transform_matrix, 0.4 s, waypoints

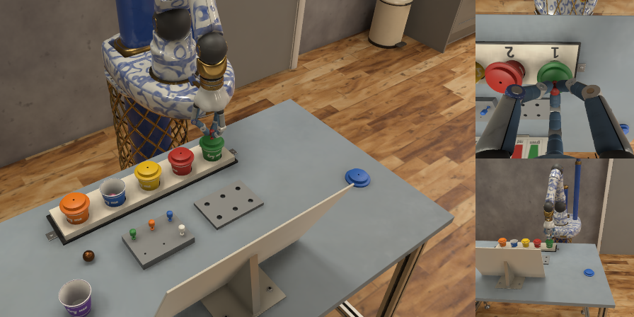R 378 -73 111, 1 0 -100, 48 88 0, 7, tips 0 -11 144, 10 5 145, -10 7 144. Base. Camera 1257 -663 949, -59 46 -66, 59 81 4
matrix: -0.877 0.481 0.005 0.378 0.481 0.877 -0.004 -0.073 -0.006 -0.001 -1.000 0.111; gripper: 0.007; thumb: 0.000 -0.011 0.144; index: 0.010 0.005 0.145; middle: -0.010 0.007 0.144
base: 0.000 0.000 0.000

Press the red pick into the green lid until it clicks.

matrix: -0.877 0.481 0.005 0.378 0.481 0.877 -0.003 -0.073 -0.006 -0.001 -1.000 0.116; gripper: 0.026; thumb: 0.000 0.013 0.128; index: -0.022 -0.012 0.116; middle: 0.020 -0.013 0.117
